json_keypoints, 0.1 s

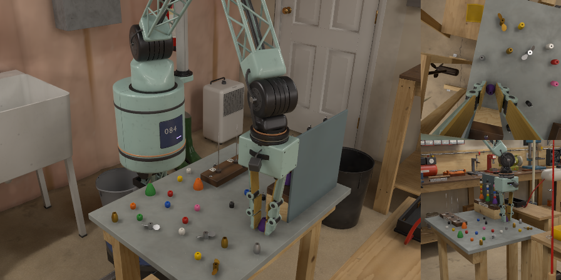R 819 -300 26, 0 0 -100, -100 -9 0, 29. Camera 1332 -1043 682, -62 66 -43, 73 69 1
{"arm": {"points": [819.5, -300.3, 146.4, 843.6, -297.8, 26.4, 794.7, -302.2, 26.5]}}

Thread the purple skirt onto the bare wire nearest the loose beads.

{"arm": {"points": [819.3, -300.3, 162.4, 841.3, -298.0, 42.4, 797.0, -302.0, 42.5]}}
